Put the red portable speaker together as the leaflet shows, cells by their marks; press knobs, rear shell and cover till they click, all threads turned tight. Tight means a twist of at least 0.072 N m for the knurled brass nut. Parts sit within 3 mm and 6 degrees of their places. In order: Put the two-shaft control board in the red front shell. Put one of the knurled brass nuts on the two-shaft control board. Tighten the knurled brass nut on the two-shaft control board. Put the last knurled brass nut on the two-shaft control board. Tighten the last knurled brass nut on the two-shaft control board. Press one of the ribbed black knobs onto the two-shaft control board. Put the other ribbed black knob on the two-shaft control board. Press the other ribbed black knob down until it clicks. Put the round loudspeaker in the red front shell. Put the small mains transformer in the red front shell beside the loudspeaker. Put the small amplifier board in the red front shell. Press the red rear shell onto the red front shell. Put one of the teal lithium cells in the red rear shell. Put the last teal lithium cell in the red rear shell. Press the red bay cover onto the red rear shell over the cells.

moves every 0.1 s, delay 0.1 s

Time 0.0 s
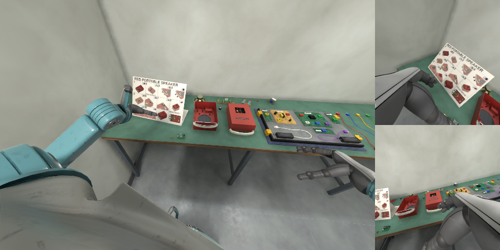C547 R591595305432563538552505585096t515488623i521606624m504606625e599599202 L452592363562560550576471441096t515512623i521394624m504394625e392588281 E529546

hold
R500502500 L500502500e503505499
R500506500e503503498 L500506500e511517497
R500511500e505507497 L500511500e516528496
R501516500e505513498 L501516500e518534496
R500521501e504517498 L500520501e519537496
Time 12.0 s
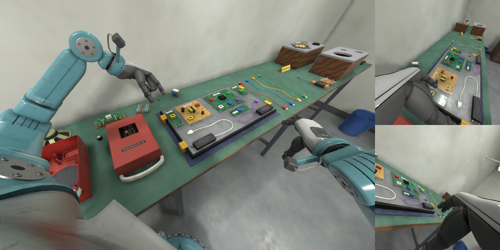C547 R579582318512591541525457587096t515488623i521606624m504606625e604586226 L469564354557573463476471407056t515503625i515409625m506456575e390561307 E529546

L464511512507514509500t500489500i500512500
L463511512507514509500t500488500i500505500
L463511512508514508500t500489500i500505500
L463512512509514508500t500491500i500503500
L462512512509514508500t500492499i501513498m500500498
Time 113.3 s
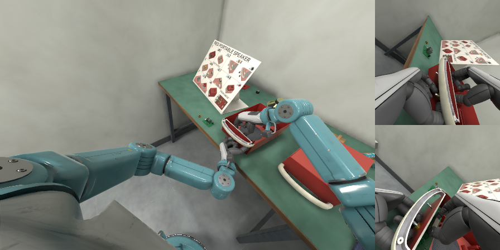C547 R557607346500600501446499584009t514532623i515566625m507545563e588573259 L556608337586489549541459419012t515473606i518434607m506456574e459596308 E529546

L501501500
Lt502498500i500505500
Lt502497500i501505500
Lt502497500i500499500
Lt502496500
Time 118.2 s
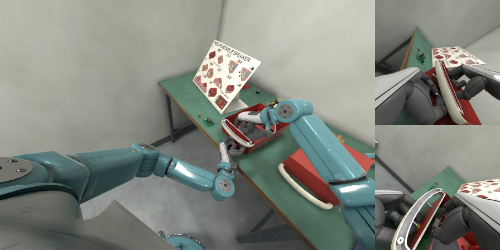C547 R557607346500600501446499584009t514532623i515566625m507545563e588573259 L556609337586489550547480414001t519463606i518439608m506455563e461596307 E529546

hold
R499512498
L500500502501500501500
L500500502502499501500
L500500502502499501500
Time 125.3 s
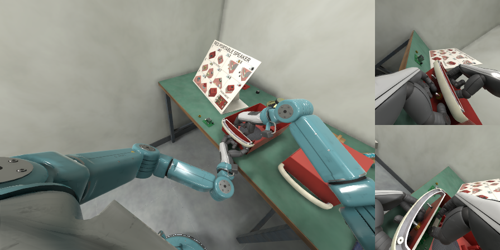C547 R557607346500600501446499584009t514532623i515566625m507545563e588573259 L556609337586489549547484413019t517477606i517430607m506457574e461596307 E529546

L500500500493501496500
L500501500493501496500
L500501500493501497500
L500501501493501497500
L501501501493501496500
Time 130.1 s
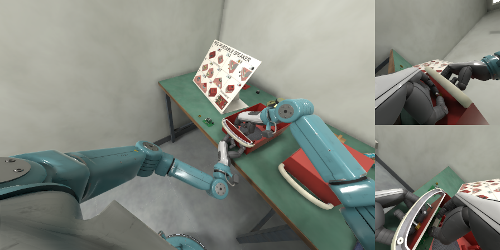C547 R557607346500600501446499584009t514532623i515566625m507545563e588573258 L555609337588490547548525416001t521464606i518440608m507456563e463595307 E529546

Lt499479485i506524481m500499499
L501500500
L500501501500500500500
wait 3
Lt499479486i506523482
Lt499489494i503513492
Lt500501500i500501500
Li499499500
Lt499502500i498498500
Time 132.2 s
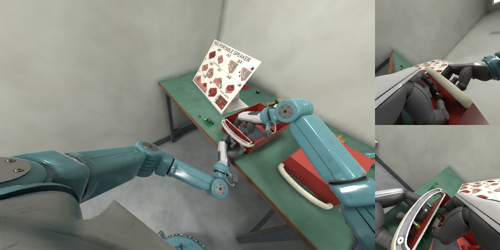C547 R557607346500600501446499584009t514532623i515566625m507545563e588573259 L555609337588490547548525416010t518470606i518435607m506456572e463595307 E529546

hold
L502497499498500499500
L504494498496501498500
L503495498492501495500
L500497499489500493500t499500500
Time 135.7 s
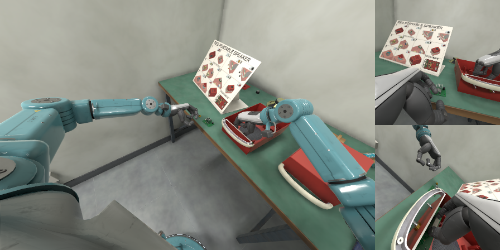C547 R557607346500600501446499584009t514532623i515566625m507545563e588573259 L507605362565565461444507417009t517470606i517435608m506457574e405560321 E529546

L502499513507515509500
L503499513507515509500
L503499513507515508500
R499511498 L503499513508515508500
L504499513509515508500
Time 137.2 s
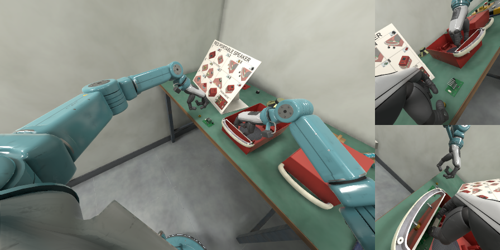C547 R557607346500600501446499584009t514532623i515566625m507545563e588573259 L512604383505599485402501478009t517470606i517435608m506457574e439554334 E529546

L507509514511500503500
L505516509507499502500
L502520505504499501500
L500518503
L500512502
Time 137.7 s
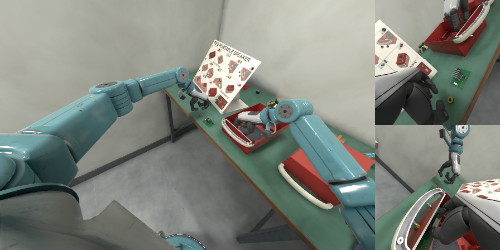C547 R557607346500600501446499584009t514532623i515566625m507545563e588573259 L514611388500600499402500478009t517470606i517435608m506457574e443555334 E529546

L501506500
hold
hold
hold
L500504500t500503500i500498499
L501509498
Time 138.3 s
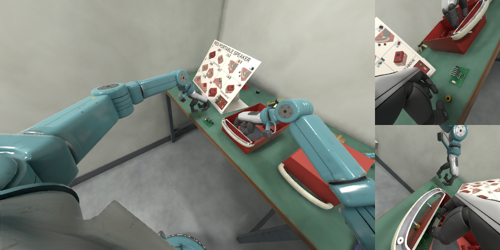C547 R557607346500600501446499584009t514532623i515566625m507545563e588573259 L514613388500600500402500478010t517471606i517435608m506457574e443557334 E529546

L502513495
L503515494i500499500
L501513497
L501508499
L500504500
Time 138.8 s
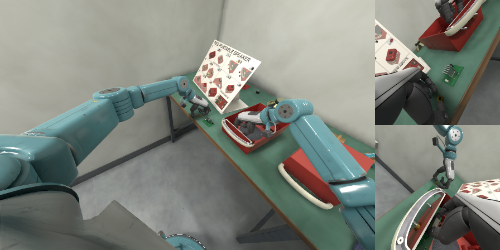C547 R557607346500600501446499584009t514532623i515566625m507545563e588573259 L515619386500600500402500478013t517473606i517433607m506457574e443559333 E529546

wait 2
L500501501
hold
L500503501
L500505501
L500505501
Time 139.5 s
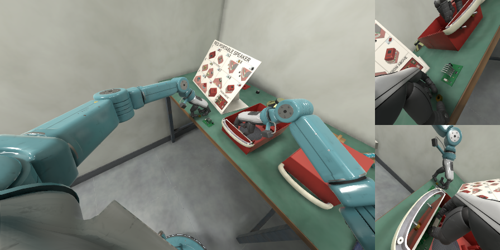C547 R557607346500600501446499584009t514532623i515566625m507545563e588573259 L515620386500600500402500478013t517473606i517433607m506457574e443560333 E529546

L500505501
R499512499 L500506500
L500507500
Lt500500501i499499502
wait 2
Lt500495500i500504501
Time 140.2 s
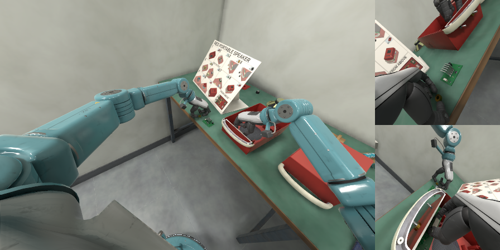C547 R557607346500600501446499584009t514532623i515566625m507545563e588573259 L515620386500600500402500478013t517473606i517434607m506457574e444561333 E529546

hold
hold
Li500504501
L498506500t500498501i500504501
hold
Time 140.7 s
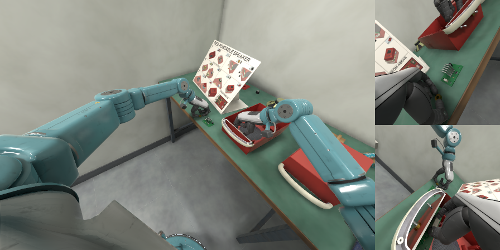C547 R557607346500600501446499584009t514532623i515566625m507545563e588573259 L516620386501600500402501478006t517468606i518438607m506457574e444561333 E529546

L498507500t501497501i501504501
Lt501497500i501504500
Lt500498500i500502500
Lt501500499m500500499
Li500502499m500500497
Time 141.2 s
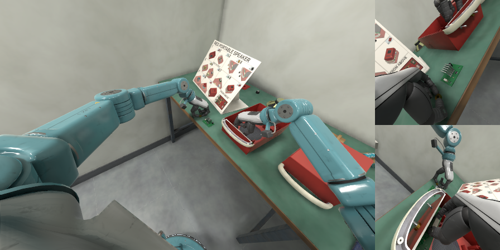C547 R557607346500600501446499584009t514532623i515566625m507545563e588573259 L516620386501600500402501478002t517466606i518441607m506457574e443561333 E529546

Lt501499499
L498506501i500502500m500500497
Lm500500497
hold
Lm500500497
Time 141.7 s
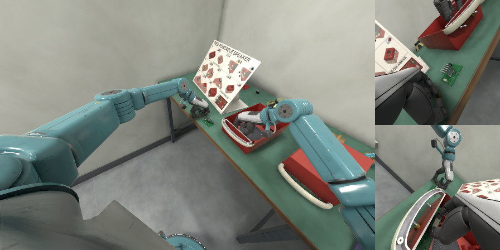C547 R557607346500600501446499584009t514532623i515566625m507545563e588573259 L516620386501600500402501478003t518466606i518441607m507457570e444561333 E529546

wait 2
L499503501m500499498
hold
L498501501
L498496500
L499489500
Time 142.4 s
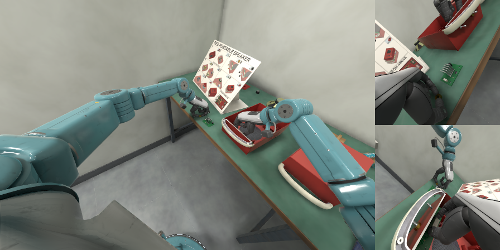C547 R557607346500600501446499584009t514532623i515566625m507545563e588573259 L515620386500600500402500478003t518466606i518441607m507456566e443560333 E529546

L500484501t499498500i500503499
L497481498502499497500
L491480495504497494500
L484483492505495490500
L481487488506494487500
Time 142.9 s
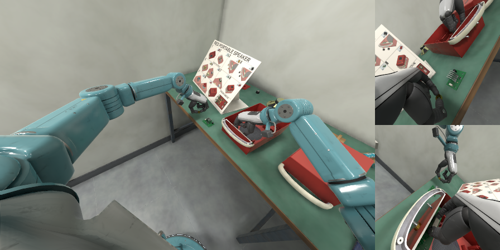C547 R557607346500600501446499584009t514532623i515566625m507545563e588573259 L513610384506600504403507475003t517467606i518442608m507456566e435557333 E529546

L479490485506494485500
L478491483506494483500
L479492481506495483500e452497478
L480492479506495483500
L483494477506495482500
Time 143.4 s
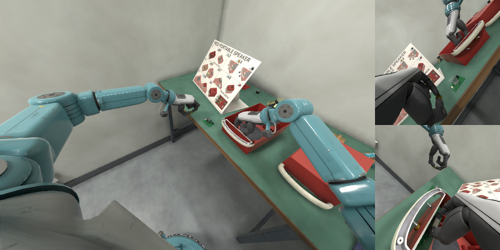C547 R557607346500600501446499584009t514532623i515566625m507545563e588573259 L502604376532593518413537468003t517467607i518442608m507456566e408557324 E529546

L487496476505496482500
L494498477503498485500
L500500479502499488500
L502501481502499489500
L504503480501498486500
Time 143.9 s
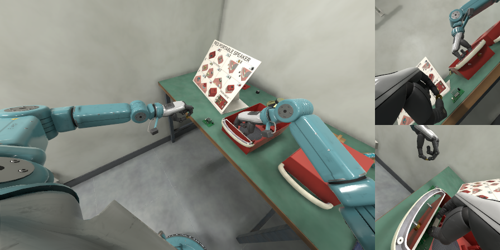C547 R557607346500600501446499584009t514532623i515566625m507545563e588573259 L499601364555579527428562467003t517467607i518442608m507456566e394560312 E529546

L508504478501498483500
L512505478500498482500e504539474
L514506480498498482500e509537477
L517507483496499482500e514534481
L519507486494499482500e517530485
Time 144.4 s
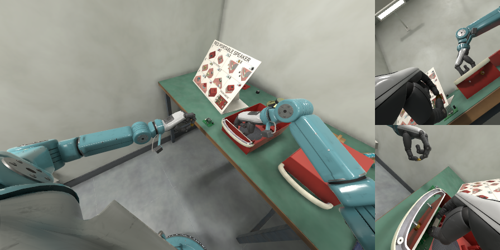C547 R557607346500600501446499584009t514532623i515566625m507545563e588573259 L506602352578556529454581464003t517467607i518442608m507456566e396584297 E529546

L520507487493498482500e519528487
L519508490492497484500
L513507494494498489500
L506503498497499495500
hold
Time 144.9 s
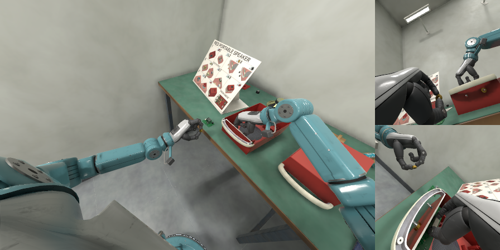C547 R557607346500600501446499584009t514532623i515566625m507545563e588573259 L514604347588539526476586454003t517467607i518442608m507456566e403594292 E529546

hold
L507502499495498494500
L514503496490496487500
L516504495488494485500
L514505495488493486500
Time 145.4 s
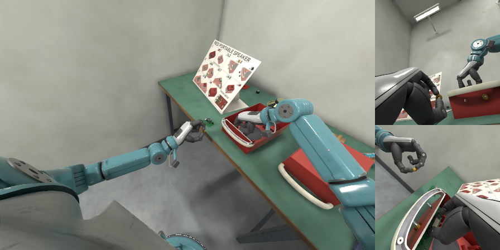C547 R557607346500600501446499584009t514532623i515566625m507545563e588573259 L518604346591531527488583446003t517467607i518442608m507456566e408599289 E529546

L513506496488493487500
L512506497488493488500
L511505497488493488500
L510505497487493489500
L509504498486493489500
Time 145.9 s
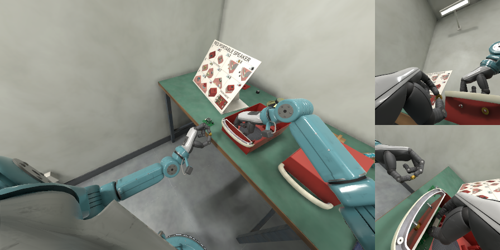C547 R557607346500600501446499584009t514532623i515566625m507545563e588573259 L525606343593515534514569429003t517467607i518442608m507456566e422609276 E529546

L508504498486494489500
L507504499486494489500
L507504499485494489500e523504478
L507503499485495490500e519503483
L506503499485496490500e514502489
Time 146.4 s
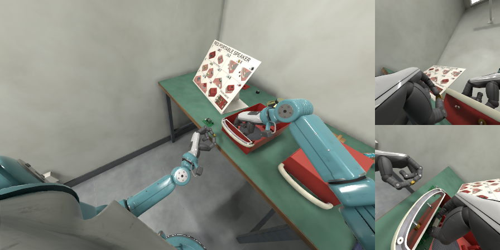C547 R557607346500600501446499584009t514532623i515566625m507545563e588574259 L529608343591506541535543417003t517467607i518442608m507456566e435614263 E529546

L506503499485496490500e511501493
L506503499484496490500e509500497
L507503499485496490500e509500499
L508503500486497491500e510501502
L512502504489497493500e511501508
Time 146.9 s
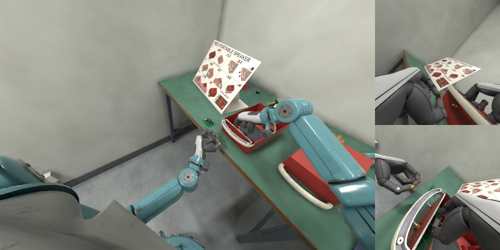C547 R557607346500600501446499584009t514532623i515566625m507545563e588573259 L532609342588501547546511412003t517467607i518442608m507456566e441614260 E529546

L516501507492498495500e513500515
L518501509e512499520
L517501510e510498522
L513501509e508498519
L510501506e505498514
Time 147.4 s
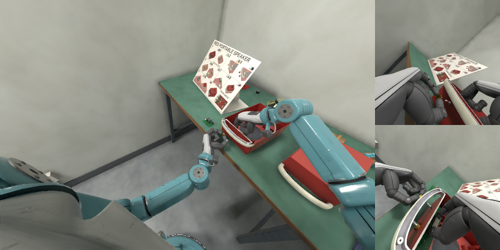C547 R557607346500600501446499584009t514532623i515566625m507545563e588573259 L540609346587500549549500413003t517467607i518442608m507456566e447614268 E529546

L506501504e503498511
L504501503e501499509
Lt501497499i501503499e500499506
hold
L500501501
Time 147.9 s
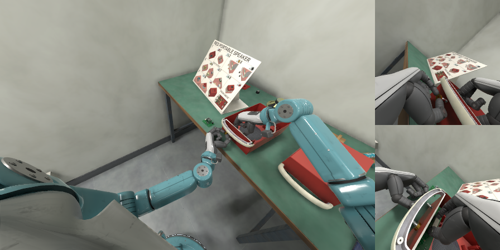C547 R557607346500600501446499584009t514532623i515566625m507545563e588573259 L542609347587500549549500413003t517466607i519442608m507456566e448613273 E529546

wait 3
L501501502
L501501502499500499500e499499507
L502501503e498498511
Le499498510
L501501502
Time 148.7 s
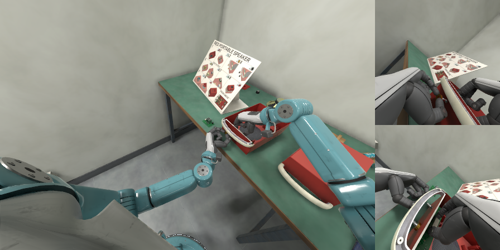C547 R557607346500600501446499584009t514532623i515566625m507545563e588573259 L543609348587500549549499413003t518466607i519442608m507456566e448613276 E529546

hold
hold
Lt500496498i500504497
L502500502t501496498m500500499
L503500503501500500500i501505497m500500498
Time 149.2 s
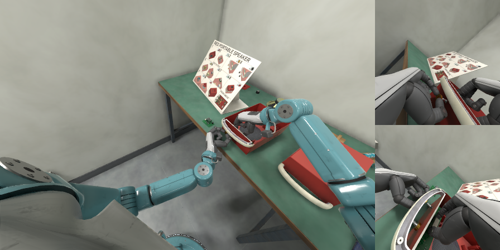C547 R557607346500600501446499584009t514532623i515566625m507545563e588573259 L543609348587500549549499413003t517466606i518442608m507456566e448613277 E529546

L504501503i501505498m500499498
L504501503
L505501503
L505501504
L505501504
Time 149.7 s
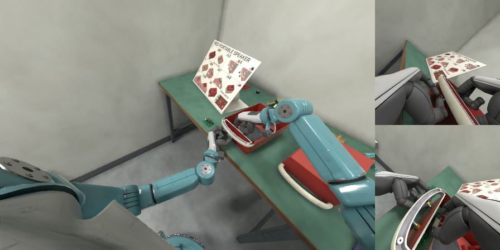C547 R557607346500600501446499584009t514532623i515566625m507545563e588573259 L545609349587499549549500413003t518466606i519442608m507455564e450612278 E529546

L504501504
L504501503
L504501503
L505500503
hold
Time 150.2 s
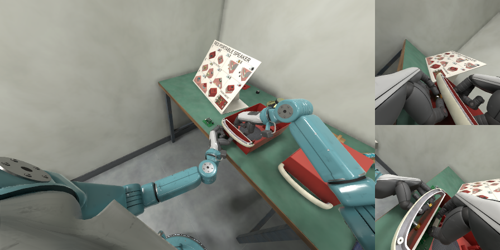C547 R557607346500600501446499584009t514532623i515566625m507545563e588573259 L547609350587499549549500413003t518466606i519442608m507455564e452612279 E529546

L502501502
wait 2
Lt500498499i500502499
Lt499500500i500501500
Lt500501500i500499500
Lt500502500i500498500
Lt500503500i500497500
Lt500504500i500497500
Lt500504500i500497500
